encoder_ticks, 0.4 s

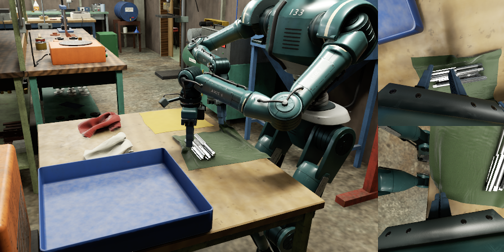R joints 49 51 -85 135 54 -79 -27, 259 -126 47, -1 17 -99, 94 34 5, 2. L joints 50 10 -60 84 48 -103 30, 460 25 61, -1 0 -100, -47 -88 0, 38. Torso joints 434. Base. Camera 873 958 518, -37 -85 -37, -92 40 2
2603,2627,1080,3582,2664,1149,1737,2,2618,2167,1363,3003,2594,882,2391,38,434,0,0,2048

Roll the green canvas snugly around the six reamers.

2603,2627,1079,3582,2664,1150,1736,0,2593,2154,1389,2958,2555,901,2513,38,434,0,0,2048
